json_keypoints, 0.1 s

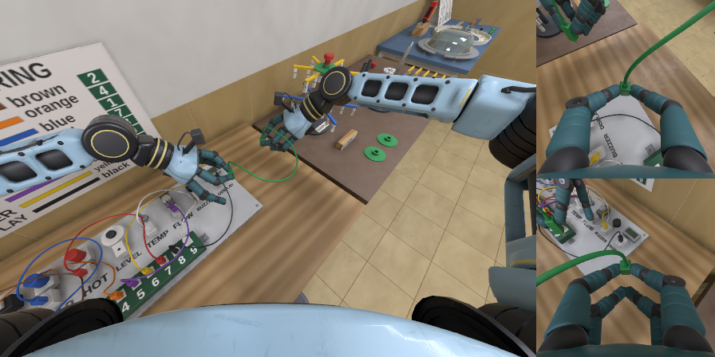R 515 -5 198, 0 68 -73, 100 0 0, 7, tips 18 -12 130, 19 12 130, -19 5 130, -19 -5 130. L 393 112 196, 16 -67 -73, -97 -24 0, 8, tips 19 11 130, 19 -13 130, -19 -54 132, -19 59 131. Base. Camera 127 0 560, 58 0 -81, -1 -100 0
{"right": {"points": [515.1, -87.2, 285.5, 501.5, -5.1, 198.0, 528.8, -5.2, 197.9], "thumb": [18.3, -11.6, 130.2], "index": [18.6, 11.8, 129.9], "middle": [-18.6, 4.7, 129.7], "ring": [-18.6, -4.9, 130.1]}, "left": {"points": [373.6, 192.1, 283.6, 379.7, 108.9, 196.2, 406.6, 115.4, 196.3], "thumb": [18.7, 11.2, 130.3], "index": [18.6, -12.7, 130.4], "middle": [-18.6, -53.7, 132.2], "ring": [-18.6, 58.9, 130.9]}, "base": [0.0, 0.0, 0.000]}

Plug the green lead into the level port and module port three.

{"right": {"points": [515.2, -87.6, 285.4, 505.2, -5.5, 197.9, 525.2, -5.6, 197.8], "thumb": [18.0, 9.8, 119.8], "index": [18.6, -22.7, 105.3], "middle": [-18.6, -25.7, 106.7], "ring": [-18.6, 26.4, 106.7]}, "left": {"points": [373.8, 191.7, 283.6, 383.6, 109.4, 196.2, 403.0, 114.1, 196.2], "thumb": [18.7, -5.3, 123.0], "index": [18.6, 15.0, 114.8], "middle": [-18.6, -54.0, 132.1], "ring": [-18.6, 59.2, 130.8]}, "base": [-0.6, 0.6, 0.008]}
